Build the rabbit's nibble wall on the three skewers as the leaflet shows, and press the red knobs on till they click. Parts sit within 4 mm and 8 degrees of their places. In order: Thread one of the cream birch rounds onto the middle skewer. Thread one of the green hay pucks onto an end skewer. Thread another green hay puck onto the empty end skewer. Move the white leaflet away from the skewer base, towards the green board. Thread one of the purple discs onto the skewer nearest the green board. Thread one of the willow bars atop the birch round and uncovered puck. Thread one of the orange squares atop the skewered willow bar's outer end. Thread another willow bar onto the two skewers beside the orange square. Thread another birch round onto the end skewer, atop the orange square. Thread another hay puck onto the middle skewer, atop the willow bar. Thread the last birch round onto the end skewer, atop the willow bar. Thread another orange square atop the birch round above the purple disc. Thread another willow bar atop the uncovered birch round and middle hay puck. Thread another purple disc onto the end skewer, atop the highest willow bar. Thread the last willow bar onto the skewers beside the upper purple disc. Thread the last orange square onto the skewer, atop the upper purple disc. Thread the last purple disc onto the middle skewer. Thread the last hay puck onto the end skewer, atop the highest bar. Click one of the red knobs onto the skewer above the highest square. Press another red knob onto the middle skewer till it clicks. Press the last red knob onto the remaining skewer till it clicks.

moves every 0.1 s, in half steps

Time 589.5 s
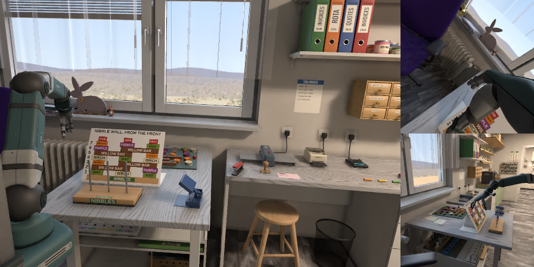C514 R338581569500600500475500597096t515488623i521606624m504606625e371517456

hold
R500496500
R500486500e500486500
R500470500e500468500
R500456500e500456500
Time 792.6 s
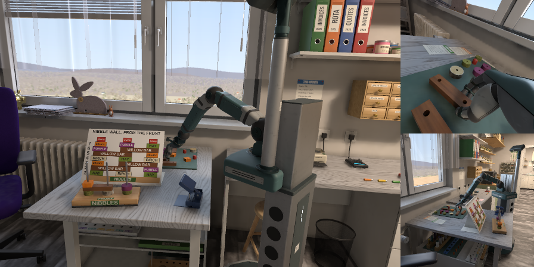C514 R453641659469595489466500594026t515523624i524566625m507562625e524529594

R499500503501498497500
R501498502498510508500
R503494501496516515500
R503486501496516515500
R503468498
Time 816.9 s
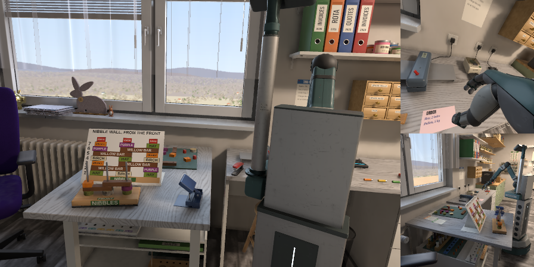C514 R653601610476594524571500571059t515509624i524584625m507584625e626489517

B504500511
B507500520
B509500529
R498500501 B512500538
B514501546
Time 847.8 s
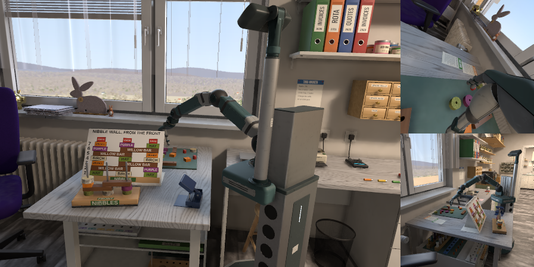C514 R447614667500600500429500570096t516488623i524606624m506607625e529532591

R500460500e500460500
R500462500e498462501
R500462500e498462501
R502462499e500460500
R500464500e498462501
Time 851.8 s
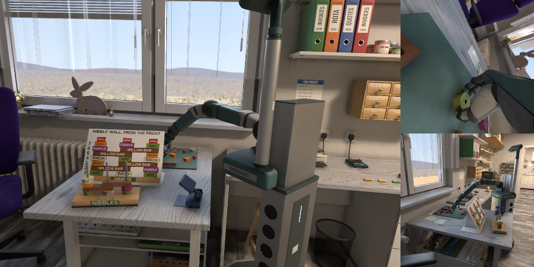C514 R443641677511591539404500527036t515520625i524571626m506570625e520547599

R500500500t500503499i500497499m500499499
R500498500t501510498i499494498m500498498
R500492500t501517497i499492498m500495498
R500484500t501518496i499491498m500493498
R500468500t501512498i499494499m500496499
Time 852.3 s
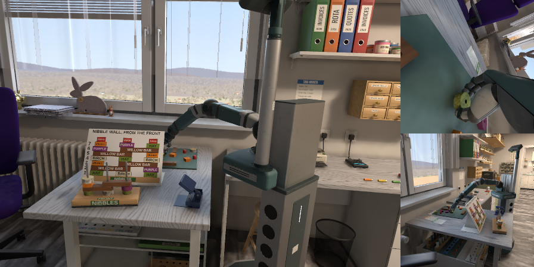C514 R443639677511591539404500527033t515521624i524570625m506570625e520546599

R500450500
R499422498
R499400496
R499390488t501512498i499493499m500495499
R499388484500498500500t501513498
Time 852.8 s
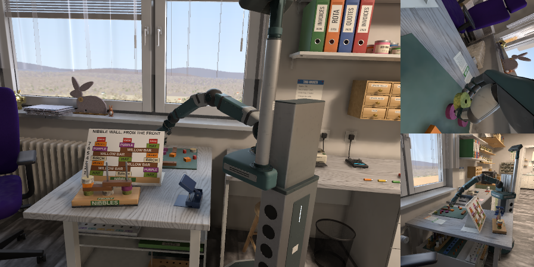C514 R442617675511591539404500527033t515521624i524570626m506570625e523532596

R496394473500496500500t501515497i499491498m500494498
R495396465499496498500m500493498
R495400453499494498500t502516497
R493404444500494500500
R493414432500492500500
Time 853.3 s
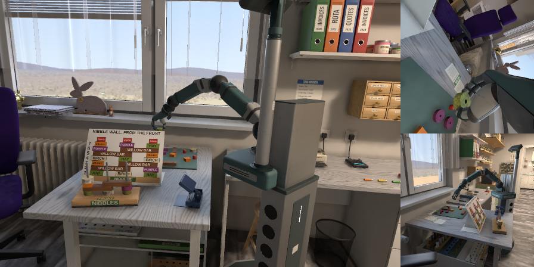C514 R441591664508591540402499522033t515522624i524570626m506570625e528514587

R492422424499490498500
R490432415499488498500
R490438407499488498500
R490446403499488498500
R488454400499486498500
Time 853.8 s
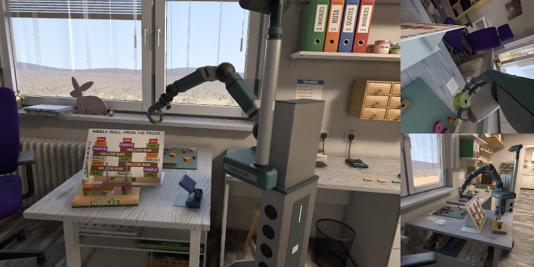C514 R439574641505591541401500511033t515522624i524570626m506570625e534499573

R485462396500484500500
R484468395500484500500
R485476392497484499500
R481482390497482499500
R478488389500482500500
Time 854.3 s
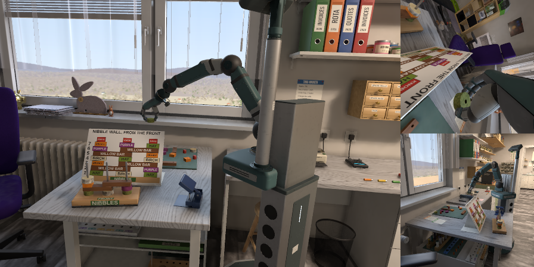C514 R434568614498591541400500495033t515522624i524570626m506570625e539491561

R477494388500480500500
R477500388499480498500
R475504389499480498500
R471510389498482501500
R469514390498482501500
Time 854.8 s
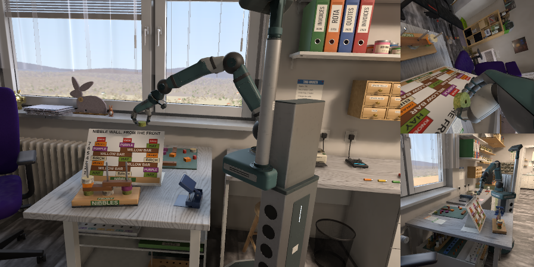C514 R428569586491591540402500478033t515522624i524570626m506570625e540489553

R468518392500480500500
R466522393500480500500
R464526394500482500500
R463528395499482498500
R461530396500482500500
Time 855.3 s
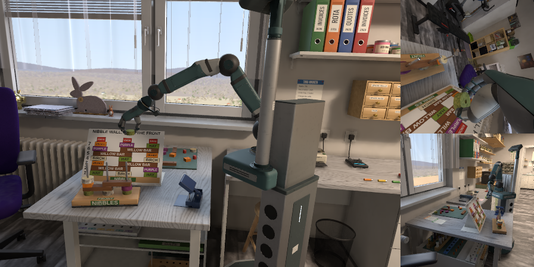C514 R418575560485591538408501462033t515522624i524570626m506570625e534491546

R459534397498482501500
R459538400498484501500
R460542402498484501500
R461546403500484500500
R463548409500484500500
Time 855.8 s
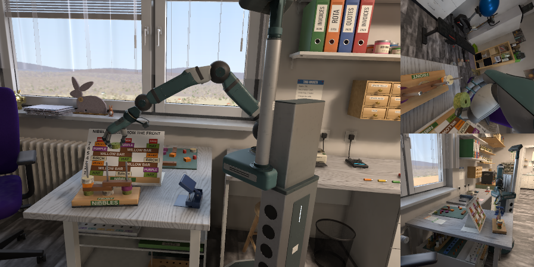C514 R408585535480591535414501449033t515522624i524570626m506570625e523499539

R469546426500488500500
R477540445498492501500
R488530467
R496522483499498503500
R498512494
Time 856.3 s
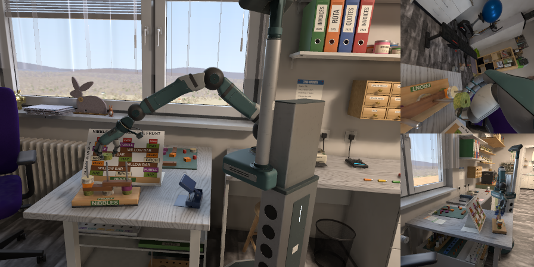C514 R403594525477591534417500444033t515522624i524570626m506570625e517506534

hold
hold
hold
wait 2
R497506499495504496500
R494510499493510493500
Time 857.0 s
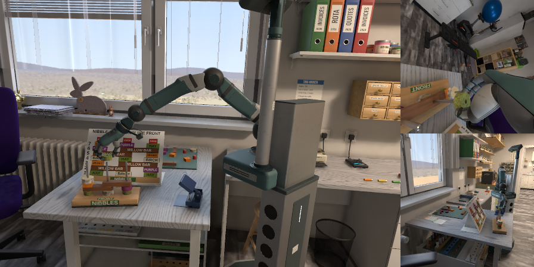C514 R403595525478592533416500445033t515522624i524570626m506570625e516507534

R494512502
R498512501
R500512500
R500512500
R500512500
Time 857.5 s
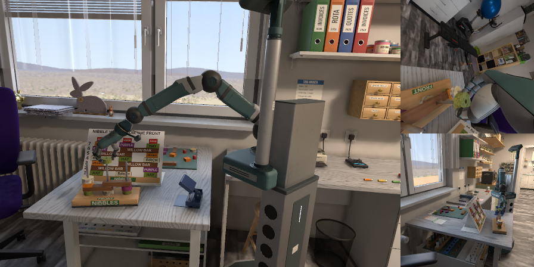C514 R402598525482593532415501448033t515522624i524570626m506570625e514509534

R500514500
R502522499
R501536502
R501556502
R500572500
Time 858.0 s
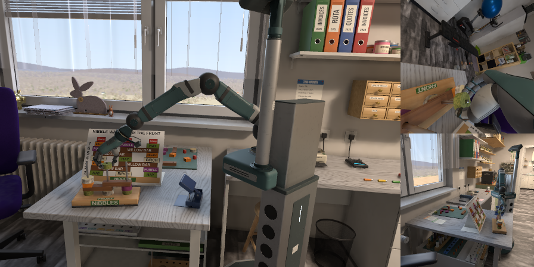C514 R402606525482593532415501448033t515522624i524570626m506570625e512513534

R502572499
R502558499
R502538499
R500526500
R500514500
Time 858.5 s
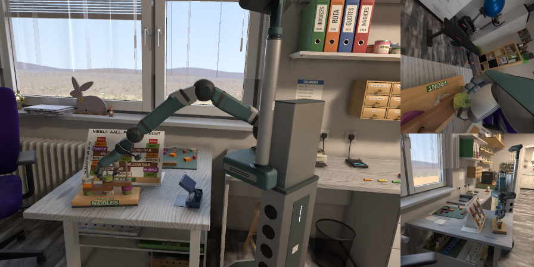C514 R402619525482593532415501448033t515522624i524570626m506570625e507519533

R500508500
hold
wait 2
Rt501508498i499495499m500497499
R501498502t501500500i500499500m500499500
R501496502t500498500i500502500m500502500
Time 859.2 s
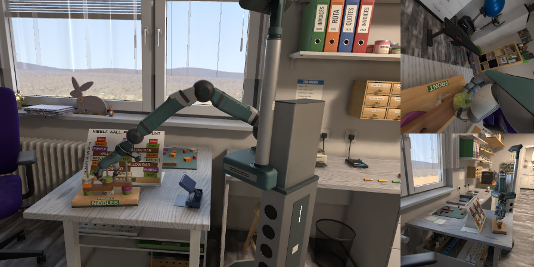C514 R402620525481593532415501448034t515521624i524570626m506570625e507520533

R500494500t500496500i500504500m500504500
R502490499t500491500i500512500m500511500
R502482499t500489500i500513500m500512500
R502468503t500493500
R503450508500502500500i500503499
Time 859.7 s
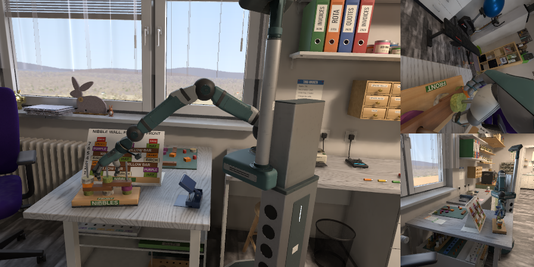C514 R402617525481593532415501448058t515510625i524584626m506583625e508517534

R507426517
R512406525500504500500
R520404540500506500500
R526410553500508500500
R530420566500510500500
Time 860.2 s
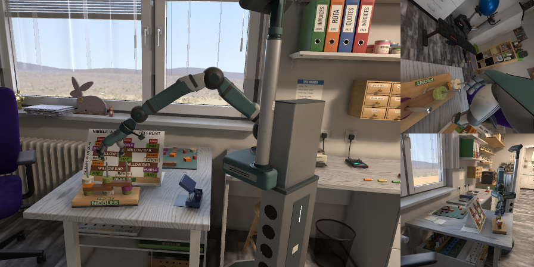C514 R406595533482593532413500451059t515509624i524584625m506584625e518505537

R536426575500512500500
R539436582500514500500
R541442586502514499500
R543450589502514499500
R544456593502516499500
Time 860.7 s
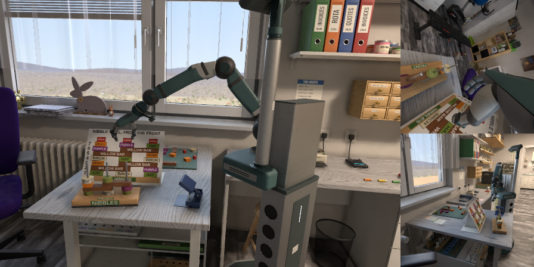C514 R415580551485593534408500461059t515509624i524584625m506584625e530493544

R546462597502518499500
R547466598502518499500
R548472600502518499500
R548476600502518499500
R548482600502520499500
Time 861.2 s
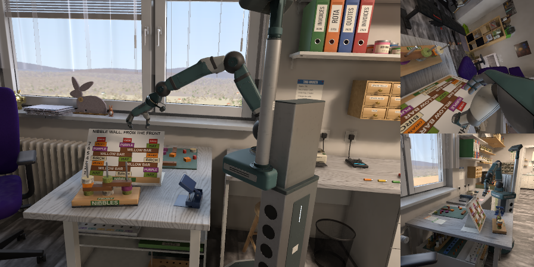C514 R429570577491593537403500477059t515509624i524584625m506584625e541488550

R550486602500520500500
R551488603500520500500
R551492603502520499500
R549496604502520499500
R548500603502520499500
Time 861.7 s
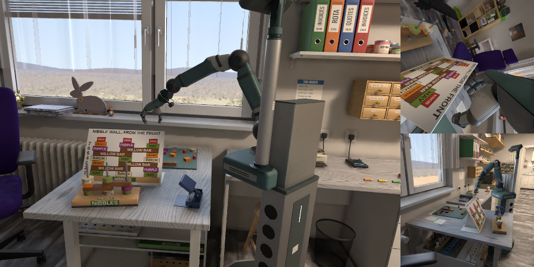C514 R442568603498593538400500494059t515509624i524584625m506584625e547486555

R549504604503520501500
R549506604503520501500
R548510603502520499500
R548512603502520499500
R548516603502520499500
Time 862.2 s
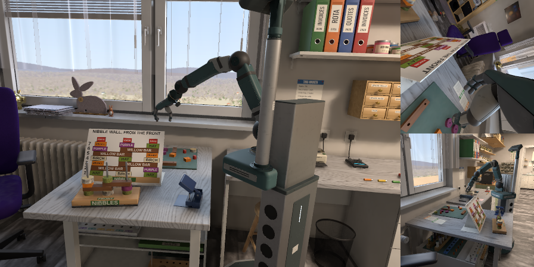C514 R454570628505592538401500512059t515509624i524584625m506584625e548487562

R550518602502518499500
R547520601503518501500
R547526601503518501500
R546528600503518501500
R547530598502518499500
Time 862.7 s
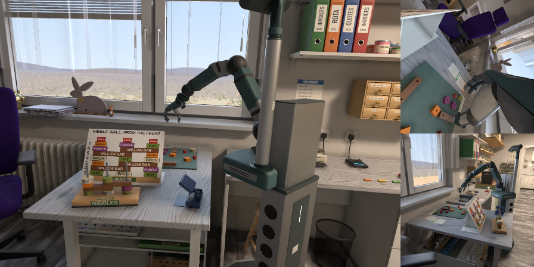C514 R465576654511592538404500528059t515509624i524584625m506584625e547491573

R547534598502516499500
R546538597502516499500
R547540594502516499500
R546542592503514501500
R545546591503514501500
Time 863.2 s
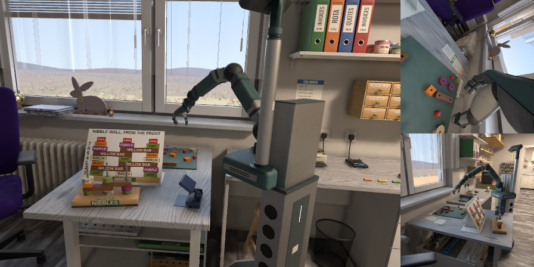C514 R477585678517592536409501541059t515509624i524584625m506584625e545500586

R543552589503514501500
R544556586500514500500
R544560583502512499500
R541566578503510501500
R539570575503510501500
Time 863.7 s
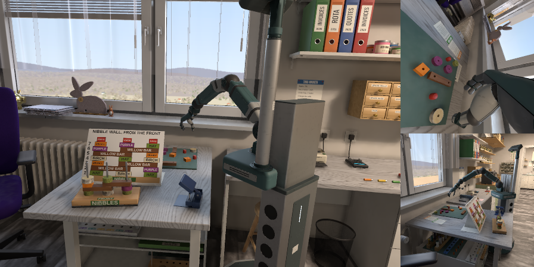C514 R488600700521592534414501551059t515509624i524584625m506584625e545514601

R537578569503510501500
R533584562500508500500
R528592551500506500500
R522594540503506501500
R515584526
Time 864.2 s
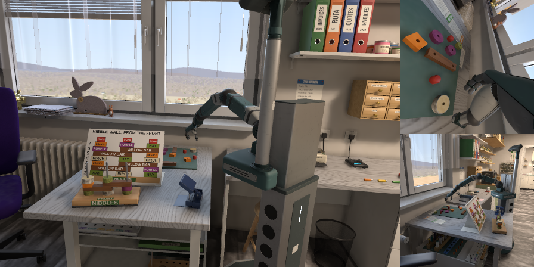C514 R496623714524591533418501558059t515509624i524584625m506584625e545534612

R506566513
R501544504
R501528502500500500500
R501512502
R500506500
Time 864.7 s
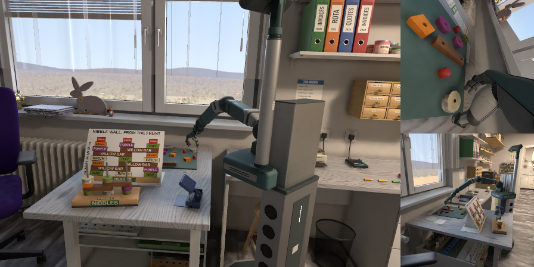C514 R497634716524591533419500558059t515509624i524584625m506584625e544543615

hold
hold
hold
R501520497t500506500i500494500m500495500
R501540497
R499542498m500495500
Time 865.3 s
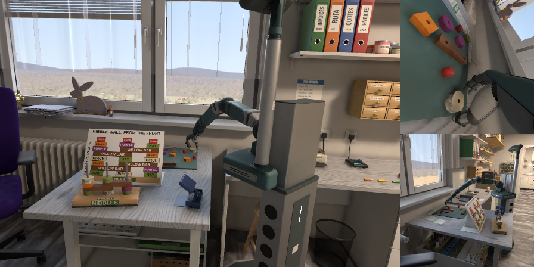C514 R497638716524591533419500558051t515513625i524579625m506580625e544545615

R500528500t500504500i500495500m500495500
R500514500t500504500i500495500m500495500
Rt500504500m500495500
Rt500504500i500496500m500495500
Rt500499500i500501500m500495500
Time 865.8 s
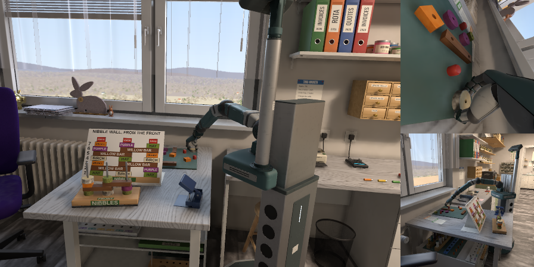C514 R497642716524591533419500558042t515517625i524574625m506573625e544548616

Rt500503500i500499500m500499500
R500498500t500510499i499497500m500497499
R500492500t501517497i499493499m500495498
R500484500t501518496i499492498m500493497
R500466500t501518496i499490498m500490497
R501448497
